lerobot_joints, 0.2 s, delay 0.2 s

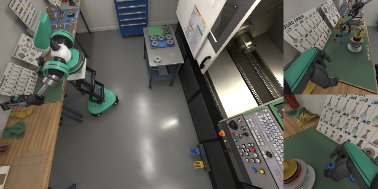R joints 47 46 -71 88 81 -32 17, 491 -86 99, -19 47 -86, 93 36 0, 22, tips 15 21 124, 15 73 126, 6 44 74, -10 40 66, -22 39 59. L joints 66 50 -73 58 125 -78 -48, 497 272 202, -41 -28 -87, -57 82 1, 35, tips 15 -13 125, 15 -81 125, 7 -44 74, -10 -41 66, -21 -39 60. Torso joints 430. Base. Camera -684 943 1361, -4 -43 -90, -99 13 -2
{"right_j1.pos": 46.6, "right_j2.pos": 45.8, "right_j3.pos": -71.2, "right_j4.pos": 87.5, "right_j5.pos": 81.1, "right_j6.pos": -31.6, "right_j7.pos": 16.7, "right_grip.pos": 23, "right_thumb_x.pos": 14.8, "right_thumb_y.pos": 21.0, "right_thumb_z.pos": 124.4, "right_index_x.pos": 15.3, "right_index_y.pos": 72.7, "right_index_z.pos": 125.6, "right_middle_x.pos": 5.8, "right_middle_y.pos": 43.8, "right_middle_z.pos": 73.9, "right_ring_x.pos": -10.1, "right_ring_y.pos": 40.3, "right_ring_z.pos": 65.7, "right_little_x.pos": -21.6, "right_little_y.pos": 39.5, "right_little_z.pos": 59.4, "left_j1.pos": 66.1, "left_j2.pos": 50.1, "left_j3.pos": -73.5, "left_j4.pos": 57.7, "left_j5.pos": 124.9, "left_j6.pos": -77.7, "left_j7.pos": -48.1, "left_grip.pos": 36, "left_thumb_x.pos": 15.5, "left_thumb_y.pos": -12.7, "left_thumb_z.pos": 124.5, "left_index_x.pos": 15.2, "left_index_y.pos": -80.6, "left_index_z.pos": 125.4, "left_middle_x.pos": 6.7, "left_middle_y.pos": -43.9, "left_middle_z.pos": 73.9, "left_ring_x.pos": -9.8, "left_ring_y.pos": -40.6, "left_ring_z.pos": 65.9, "left_little_x.pos": -21.0, "left_little_y.pos": -38.8, "left_little_z.pos": 59.9, "t1.pos": 429.6, "forward.pos": 0.0, "left.pos": 0.0, "turn_left.pos": 0.0}

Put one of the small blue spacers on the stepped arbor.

{"right_j1.pos": 33.4, "right_j2.pos": 41.0, "right_j3.pos": -62.2, "right_j4.pos": 93.2, "right_j5.pos": 28.5, "right_j6.pos": -35.4, "right_j7.pos": 73.2, "right_grip.pos": 23, "right_thumb_x.pos": 14.9, "right_thumb_y.pos": 21.3, "right_thumb_z.pos": 124.4, "right_index_x.pos": 15.2, "right_index_y.pos": 72.8, "right_index_z.pos": 125.5, "right_middle_x.pos": 5.7, "right_middle_y.pos": 43.7, "right_middle_z.pos": 73.9, "right_ring_x.pos": -10.2, "right_ring_y.pos": 40.2, "right_ring_z.pos": 65.8, "right_little_x.pos": -21.3, "right_little_y.pos": 39.5, "right_little_z.pos": 59.4, "left_j1.pos": 66.1, "left_j2.pos": 50.2, "left_j3.pos": -73.5, "left_j4.pos": 57.8, "left_j5.pos": 124.9, "left_j6.pos": -77.7, "left_j7.pos": -48.1, "left_grip.pos": 36, "left_thumb_x.pos": 15.5, "left_thumb_y.pos": -12.9, "left_thumb_z.pos": 124.5, "left_index_x.pos": 15.0, "left_index_y.pos": -80.9, "left_index_z.pos": 125.4, "left_middle_x.pos": 6.7, "left_middle_y.pos": -43.9, "left_middle_z.pos": 74.0, "left_ring_x.pos": -9.9, "left_ring_y.pos": -40.6, "left_ring_z.pos": 65.9, "left_little_x.pos": -20.8, "left_little_y.pos": -38.7, "left_little_z.pos": 60.0, "t1.pos": 429.6, "forward.pos": 0.0, "left.pos": 0.0, "turn_left.pos": 0.0}
